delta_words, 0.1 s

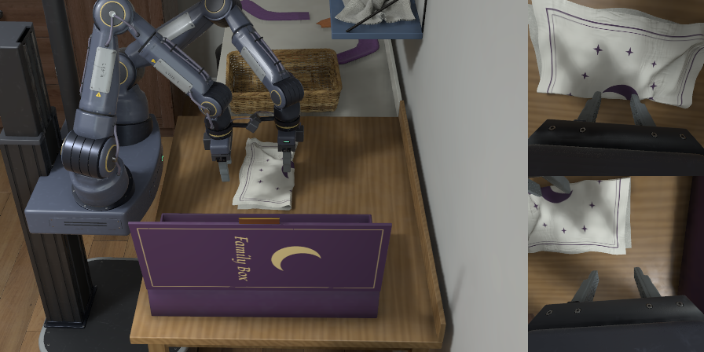R -124 1270 1671, 7 100 7, -3 7 -100, 60. L 39 1333 1780, 0 100 0, 6 0 100, 49. Base. Camera 1382, -1 61 79, 100 2 0

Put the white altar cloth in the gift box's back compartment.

R right 0 tipaway 0 L down 13 away 1 cw 1
